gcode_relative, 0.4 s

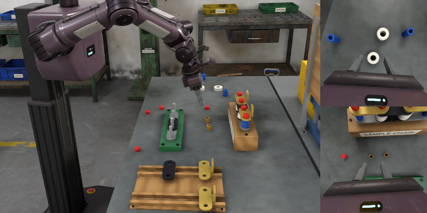R 563 42 108, 28 8 -96, 22 -98 -2, 39. L 497 418 50, 31 14 -94, 41 -91 0, 62. Base. Camera 769 -1267 684, -25 87 -41, 96 26 -4

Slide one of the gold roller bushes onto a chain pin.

T1 G91 G1 X12.1 Y11.0 Z-9.3 A-0.3 B-2.9 C15.2 S39.2
